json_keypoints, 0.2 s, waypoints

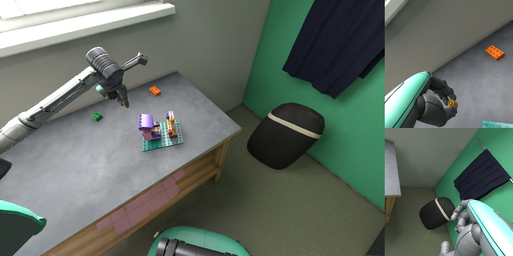R 380 -298 355, 1 0 -100, 100 0 1, 28, tips 16 17 107, 16 76 108, 7 43 74, -10 40 66, -22 40 59. L 530 370 134, 0 0 -100, -60 -80 0, 7, tips 15 -35 124, 24 -58 125, 6 -57 125, -10 -43 56, -22 -41 51. Base. Head 12 40. Camera 175 18 507, 59 16 -79, 20 -98 -5
{"right": {"points": [378.8, -298.1, 475.5, 355.9, -298.0, 355.3, 403.4, -298.1, 355.6], "thumb": [16.0, 17.2, 106.7], "index": [16.3, 76.1, 107.7], "middle": [6.6, 43.4, 74.2], "ring": [-9.7, 40.1, 66.1], "little": [-21.7, 39.6, 59.2]}, "left": {"points": [530.4, 369.7, 253.7, 521.9, 359.4, 133.7, 538.0, 381.0, 133.7], "thumb": [15.1, -35.3, 124.0], "index": [24.1, -57.7, 125.4], "middle": [5.6, -56.8, 124.8], "ring": [-10.3, -43.3, 55.6], "little": [-21.9, -41.3, 50.6]}, "base": [0.0, 0.0, 0.000], "head": [0.210, 0.697]}

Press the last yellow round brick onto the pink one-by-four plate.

{"right": {"points": [379.0, -298.9, 475.1, 355.5, -298.0, 355.0, 403.2, -298.0, 355.2], "thumb": [15.3, 16.7, 106.7], "index": [16.3, 75.7, 107.7], "middle": [6.6, 43.4, 72.6], "ring": [-9.7, 40.1, 65.9], "little": [-21.5, 39.6, 59.2]}, "left": {"points": [540.7, 270.4, 283.7, 533.1, 263.6, 163.7, 547.9, 277.0, 163.7], "thumb": [16.5, -46.8, 120.7], "index": [22.4, -50.4, 122.7], "middle": [6.1, -52.2, 122.3], "ring": [-10.6, -43.6, 55.4], "little": [-21.1, -40.4, 51.2]}, "base": [0.0, -0.2, 0.000]}
